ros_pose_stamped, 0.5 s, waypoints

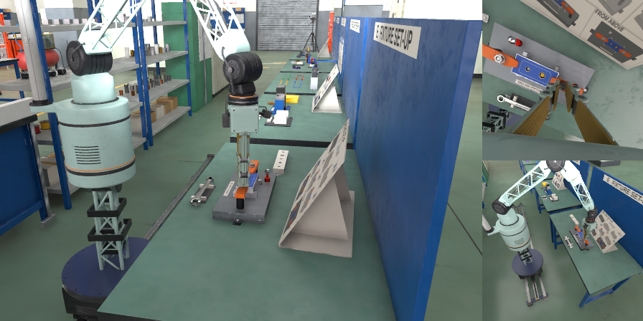R -516 -629 110, 0 0 -100, -100 -9 0, 16. Base. Camera -1640 -615 586, 94 -1 -35, -1 -100 0
pose: {position: {x: -0.5156, y: -0.6293, z: 0.1103}, orientation: {x: -0.739, y: 0.674, z: -0.002, w: 0.001}}
gripper: {position: 0.0160}
base: {forward: 0.0000, left: 0.0000, turn_left: 0.000}

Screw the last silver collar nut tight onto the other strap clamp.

pose: {position: {x: -0.5158, y: -0.6285, z: 0.1163}, orientation: {x: -0.732, y: 0.681, z: -0.001, w: 0.001}}
gripper: {position: 0.0310}
base: {forward: 0.0003, left: 0.0000, turn_left: 0.000}
